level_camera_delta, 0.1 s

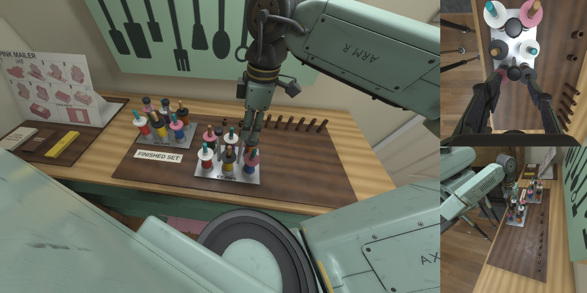R 84 295 299, 0 100 0, 16 0 99, 50. Base. Head 26 52. Camera 515, 0 79 62, 100 0 0

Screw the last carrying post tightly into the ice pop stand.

R541475487500500500510
